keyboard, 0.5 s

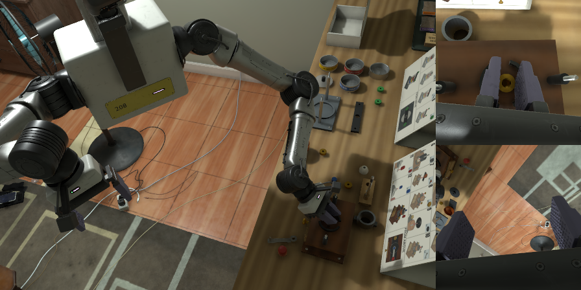R -311 614 361, 25 96 -9, -87 18 -45, 94. L 199 1080 543, 65 64 -41, -54 0 -84, 21. Camera 1202, -11 78 62, 99 14 0

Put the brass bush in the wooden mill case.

L> f17 w1 x21
